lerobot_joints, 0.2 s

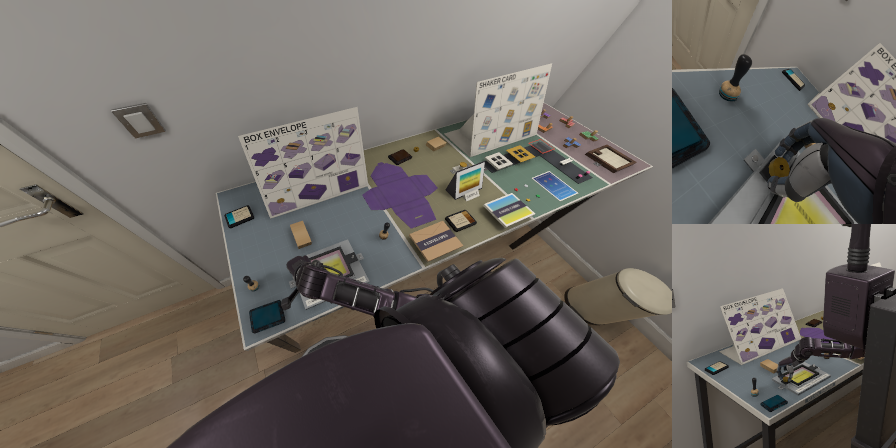R joints 0 20 -42 111 -9 -68 43, 371 -43 41, 0 0 -100, 99 11 0, 25, tips 11 21 104, 21 58 105, 6 59 106, -8 34 53, -18 33 47. Torso joints 862. Base. Head -28 57. Camera 110 -31 710, 48 -26 -84, -48 -88 0
{"j1.pos": -0.2, "j2.pos": 20.5, "j3.pos": -42.3, "j4.pos": 111.1, "j5.pos": -9.4, "j6.pos": -68.4, "j7.pos": 43.1, "grip.pos": 30, "thumb_x.pos": 11.0, "thumb_y.pos": 21.3, "thumb_z.pos": 104.2, "index_x.pos": 20.5, "index_y.pos": 57.9, "index_z.pos": 104.7, "middle_x.pos": 6.0, "middle_y.pos": 59.0, "middle_z.pos": 105.6, "ring_x.pos": -7.9, "ring_y.pos": 33.9, "ring_z.pos": 52.7, "little_x.pos": -17.6, "little_y.pos": 32.9, "little_z.pos": 47.4, "t1.pos": 861.9, "forward.pos": 0.0, "left.pos": 0.0, "turn_left.pos": 0.0, "pan.pos": -28.5, "tilt.pos": 57.3}

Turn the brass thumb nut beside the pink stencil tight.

{"j1.pos": 10.5, "j2.pos": 33.6, "j3.pos": -52.3, "j4.pos": 109.4, "j5.pos": 16.3, "j6.pos": -53.2, "j7.pos": 20.6, "grip.pos": 35, "thumb_x.pos": 11.3, "thumb_y.pos": 19.2, "thumb_z.pos": 104.2, "index_x.pos": 20.5, "index_y.pos": 58.9, "index_z.pos": 104.7, "middle_x.pos": 5.7, "middle_y.pos": 60.4, "middle_z.pos": 105.7, "ring_x.pos": -7.9, "ring_y.pos": 33.9, "ring_z.pos": 52.8, "little_x.pos": -17.2, "little_y.pos": 33.0, "little_z.pos": 47.5, "t1.pos": 862.0, "forward.pos": -0.1, "left.pos": 0.1, "turn_left.pos": 0.0, "pan.pos": -28.5, "tilt.pos": 57.3}
